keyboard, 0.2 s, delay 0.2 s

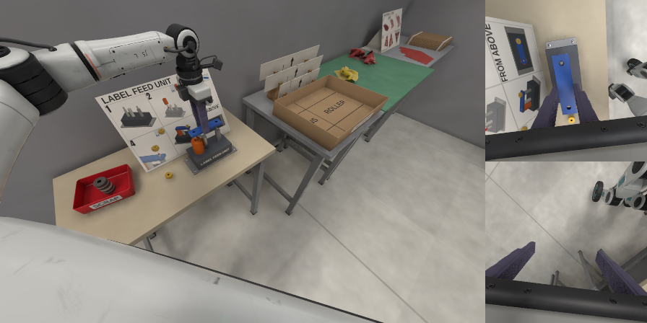R 546 203 58, 0 100 0, -97 0 24, 128. L -145 380 471, 0 100 -1, 62 0 -78, 31. Camera 545, 0 78 63, 100 0 0

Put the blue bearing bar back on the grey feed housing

L> f8 x31
